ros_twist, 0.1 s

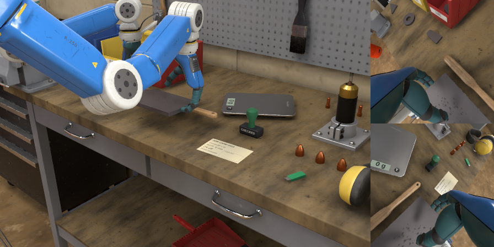R 600 -108 112, -13 62 -77, 10 -77 -63, 71, tips 15 4 124, 21 89 125, 3 90 125. L 585 20 110, 5 -63 -78, 13 -77 63, 72, tips 15 -4 125, 22 -91 126, 5 -92 125. Base. Camera -92 -981 550, 57 70 -43, 76 -64 -3

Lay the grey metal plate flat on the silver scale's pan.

right_twist: {linear: {x: 0.002, y: -0.008, z: 0.063}, angular: {x: 0.00, y: 0.00, z: 0.00}}
right_gripper: {position: 0.055}
right_thumb: {thumb_x: 0.000, thumb_y: 0.000, thumb_z: 0.000}
right_index: {index_x: 0.000, index_y: 0.000, index_z: 0.000}
right_middle: {middle_x: 0.000, middle_y: 0.000, middle_z: 0.000}
left_twist: {linear: {x: 0.000, y: 0.005, z: 0.062}, angular: {x: 0.00, y: 0.00, z: 0.00}}
left_gripper: {position: 0.056}
left_thumb: {thumb_x: 0.000, thumb_y: 0.000, thumb_z: 0.000}
left_index: {index_x: 0.000, index_y: 0.000, index_z: 0.000}
left_middle: {middle_x: 0.002, middle_y: 0.010, middle_z: -0.007}
cmd_vel: {linear: {x: 0.000, y: 0.000}, angular: {z: 0.00}}
